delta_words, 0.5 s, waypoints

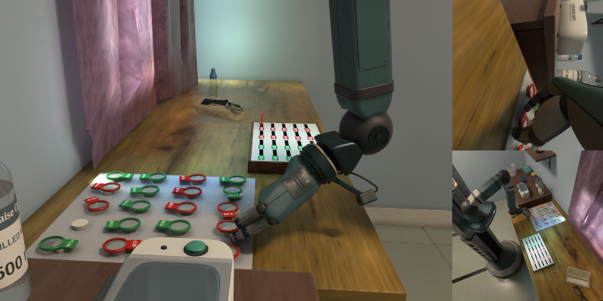R 32 334 584, -57 72 39, -58 -1 -81, 19, tips 15 23 124, 15 71 126, 6 43 74. Base. Camera 354, 0 33 94, 100 0 0

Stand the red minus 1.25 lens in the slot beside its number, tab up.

R left 4 down 1 near 2 tipaway 0 close 2t500504501i500496500m500500500
